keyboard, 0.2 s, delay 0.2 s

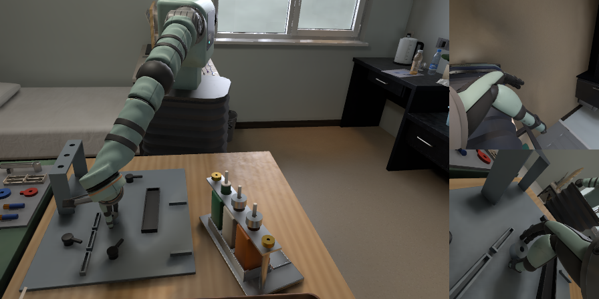R -270 566 658, 0 100 0, -19 0 98, 46, tips 13 10 104, 20 69 106, 6 68 105. L 55 657 1550, 76 10 -65, -10 -96 -26, 81, tips 13 10 103, 18 -89 104, 3 -90 105. Base. Camera 1469, 2 47 88, 100 -4 0

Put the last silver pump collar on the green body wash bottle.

R> x12 thumb 0 2 0 index 0 -2 0 middle 0 -2 0
